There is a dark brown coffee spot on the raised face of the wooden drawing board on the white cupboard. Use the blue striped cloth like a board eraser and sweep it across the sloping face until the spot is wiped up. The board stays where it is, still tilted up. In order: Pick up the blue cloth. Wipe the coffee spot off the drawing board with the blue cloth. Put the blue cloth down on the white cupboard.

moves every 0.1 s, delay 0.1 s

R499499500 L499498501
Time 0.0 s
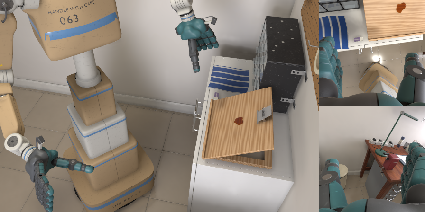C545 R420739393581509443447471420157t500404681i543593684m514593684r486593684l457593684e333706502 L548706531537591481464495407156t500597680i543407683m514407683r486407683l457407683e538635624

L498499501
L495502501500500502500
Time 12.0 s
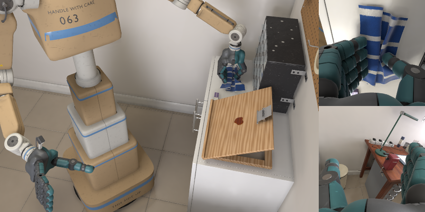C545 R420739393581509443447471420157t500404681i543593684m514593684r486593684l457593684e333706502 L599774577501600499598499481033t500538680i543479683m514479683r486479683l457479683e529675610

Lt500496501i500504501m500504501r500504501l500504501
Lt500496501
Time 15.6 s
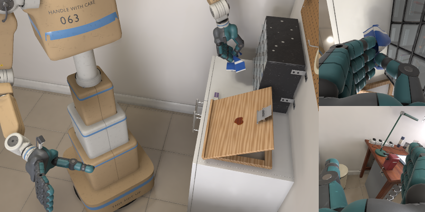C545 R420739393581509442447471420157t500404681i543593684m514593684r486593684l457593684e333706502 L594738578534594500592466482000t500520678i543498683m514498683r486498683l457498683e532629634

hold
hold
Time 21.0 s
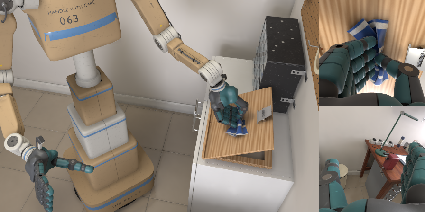C545 R420739393581509443447471420157t500404681i543593684m514593684r486593684l457593684e333706502 L583748475548587489584450480000t500520678i543498683m514498683r486498683l457498683e510699556

L507495500
L511494517
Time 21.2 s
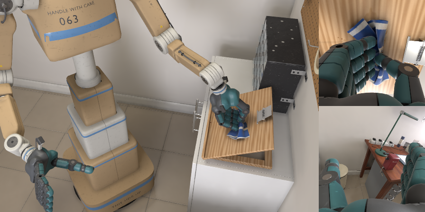C545 R420739392581509443447471420157t500404681i543593684m514593684r486593684l457593684e333706502 L584748472548587489584450480000t500520678i543498683m514498683r486498683l457498683e510698552

L513494525
L512495523
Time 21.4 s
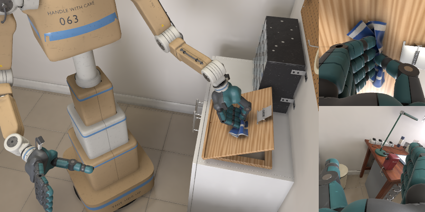C545 R420739393581509443447471420157t500404681i543593684m514593684r486593684l457593684e333706502 L586746476549587489584450480000t500520678i543498683m514498683r486498683l457498683e512698554

L509495514
L504496495
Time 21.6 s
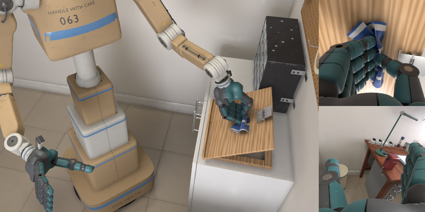C545 R420739393581509443447471420157t500404681i543593684m514593684r486593684l457593684e333706502 L589746481549587489584450480000t500520678i543498683m514498683r486498683l457498683e514697559

L498497478
L495496469
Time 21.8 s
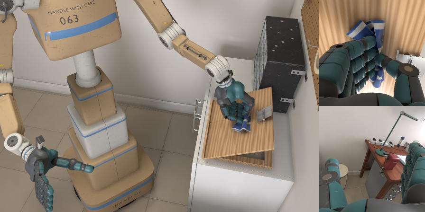C545 R420739393581509443447471420157t500404681i543593684m514593684r486593684l457593684e333706502 L589745478548587489584450480000t500520678i543498683m514498683r486498683l457498683e515697558

L496497470
L499497484
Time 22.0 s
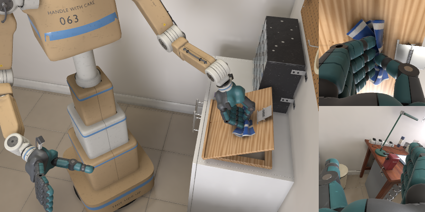C545 R420739393581509443447471420157t500404681i543593684m514593684r486593684l457593684e333706502 L588745471548587489584450480000t500520678i543498683m514498683r486498683l457498683e514696552

L502497500
L505497517
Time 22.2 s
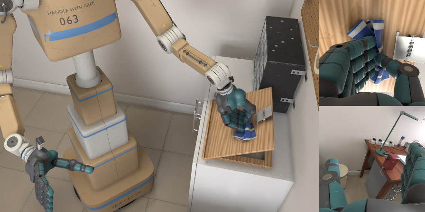C545 R420739393581509443447471420157t500404681i543593684m514593684r486593684l457593684e333706502 L588745468549587489584450480000t500520678i543498683m514498683r486498683l457498683e514694547

L508497527
L509497532
